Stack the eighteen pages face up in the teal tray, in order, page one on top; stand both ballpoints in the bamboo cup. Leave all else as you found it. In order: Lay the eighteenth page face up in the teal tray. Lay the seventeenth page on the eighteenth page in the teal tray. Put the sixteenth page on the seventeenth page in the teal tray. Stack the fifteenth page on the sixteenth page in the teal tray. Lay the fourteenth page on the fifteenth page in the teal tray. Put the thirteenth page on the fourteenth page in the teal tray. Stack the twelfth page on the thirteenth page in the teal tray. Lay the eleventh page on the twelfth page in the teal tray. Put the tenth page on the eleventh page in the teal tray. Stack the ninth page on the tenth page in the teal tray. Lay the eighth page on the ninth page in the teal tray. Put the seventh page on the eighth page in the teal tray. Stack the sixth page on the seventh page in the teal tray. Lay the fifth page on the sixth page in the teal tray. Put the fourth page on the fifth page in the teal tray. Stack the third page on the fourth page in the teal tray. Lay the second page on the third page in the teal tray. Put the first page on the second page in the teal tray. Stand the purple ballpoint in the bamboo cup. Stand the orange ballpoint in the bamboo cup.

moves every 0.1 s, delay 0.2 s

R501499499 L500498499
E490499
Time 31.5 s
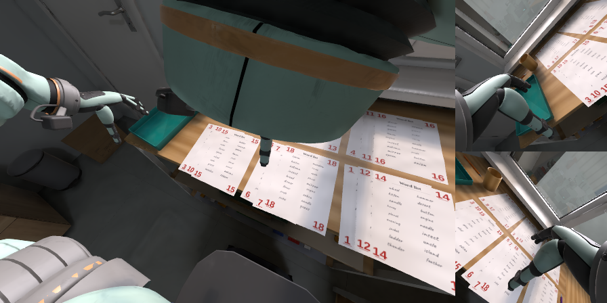C555 R511551287500600497542502591081t513490603i518589604m503590605e574495250 L430563314500600500460500408080t513510603i518411604m503410605e365545252 E525538

E467496
R500498498 L501498498 E441493
E428491
E439492
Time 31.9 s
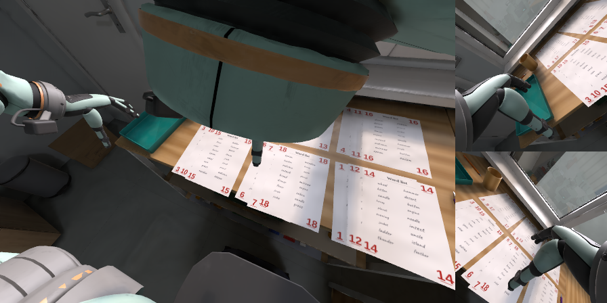C556 R507551288501600497536502593081t513490603i518589604m503590605e572495255 L424563309500600500467500406080t513510603i518411604m503410605e364545242 E521538

hold
hold
hold
hold
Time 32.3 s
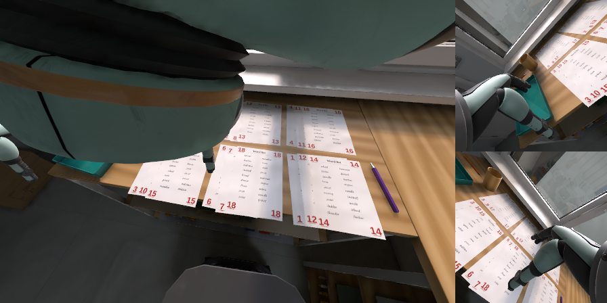C555 R493551287501600497513502599081t513490603i518589604m503590605e563495270 L407563289500600500489500401080t513510603i518411604m503410605e364546210 E507536

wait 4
R500500498499499501500
R498503495496497502500
R496506491492494503500e504507505
R494508487488491505500e505510506
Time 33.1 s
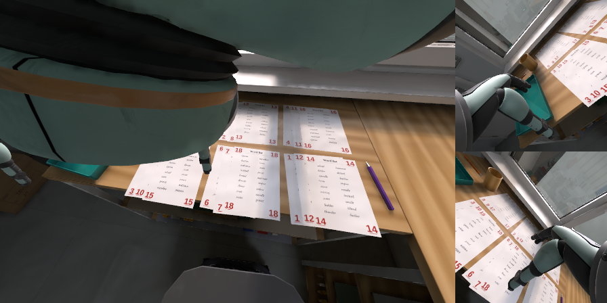C555 R492551287501600497512503599081t513490603i518589604m503590605e563496271 L407563288500600500490500401080t513510603i518411604m503410605e364546209 E506536

R491510483485489507500e509513508
R488510479483487510500e510517510
R486507475480486514500e513519510
R484502471477485518500e516523511
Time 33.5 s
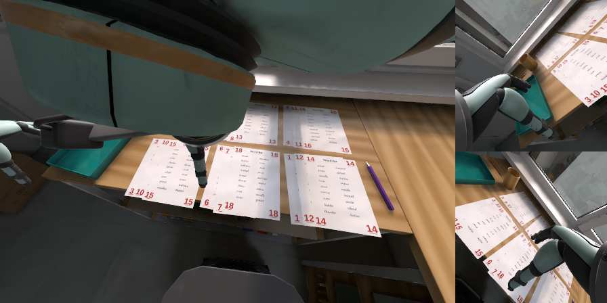C555 R489555281495598480499520598081t513490603i518589604m503590605e565500274 L407563288500600500490500401080t513510603i518411604m503410605e364546209 E506536

R482496468475485522500e517528512
R480487467474486527500e518532511
R480476469473489532500e521534510
R482463476471494536500e523536508
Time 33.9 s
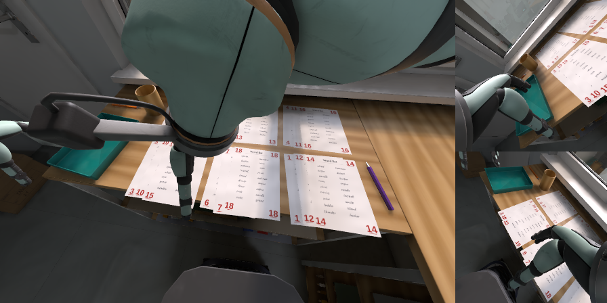C555 R481557268480582447469546583081t513490603i518589604m503590605e572509279 L407563288500600500490500401080t513510603i518411604m503410605e364546209 E506536

R486451488470499540500e524539506
R492442503470505543500e525543504
R501437522470513544500e526543500
R512439542469521542500e527545496
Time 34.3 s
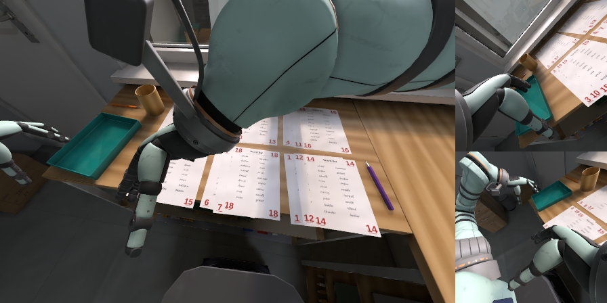C555 R471540258455535418434550557081t513490603i518589604m503590605e581523282 L407563288500600500490500401080t513510603i518411604m503410605e364546209 E506536

R524448563468529539500e526546493
R537464580468536534500e526546489
R550487591466540527500e525545485
R559508590462541521500e521546483
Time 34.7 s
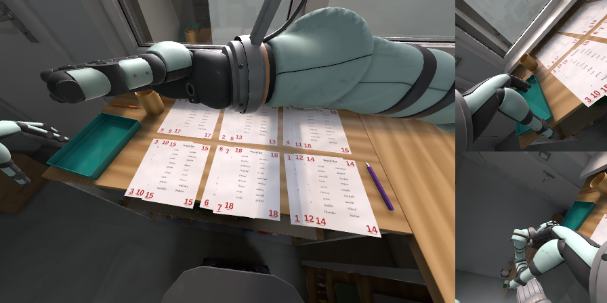C555 R475513276432464436427530561081t513490603i518589604m503590605e592540280 L407563288500600500490500401080t513510603i518411604m503410605e364546208 E506536

R561524575456536519500e513550484
R559537555450528520500e505554485
R555547536443518525500e500555483
R556553522438510532500e503548477
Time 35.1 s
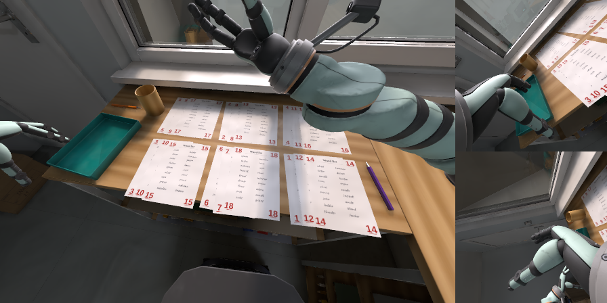C555 R499513316435425511455550574081t513490603i518589604m503590605e601559273 L407563288500600500490500401080t513510603i518411604m503410605e364546208 E506536

R569558519437508538500e519533465
R584560516440510540500e535516454
R588554505445513540500e541502448
R580543492450514540500e538492449
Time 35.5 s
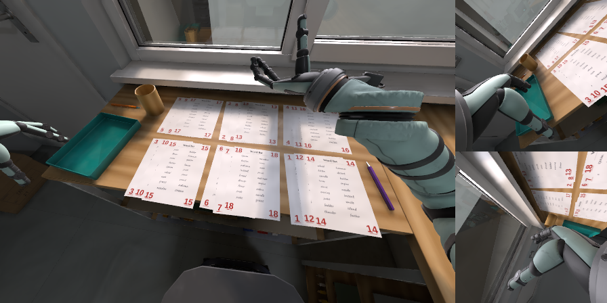C555 R527537331474450583435573523081t513490603i518589604m503590605e607578261 L407563288500600500490500401080t513510603i518411604m503410605e364546208 E506536

R568531481456515538500e533486452
R557521474460515534500e528482455
R548517469464514526500e522479459
R542516464468511516500e517480462
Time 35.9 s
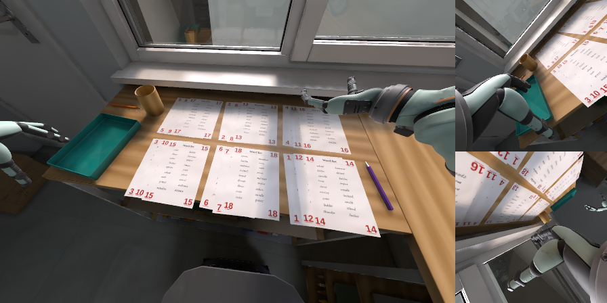C555 R562560330503518598404529498081t513490603i518589604m503590605e623576239 L406563288500600500490500401080t513510603i518411604m503410605e364546209 E506536

R535515461472508509500e513480466
R527511462475505505500e510480472
R519506465478503503500e507480479
R513502469482502503500
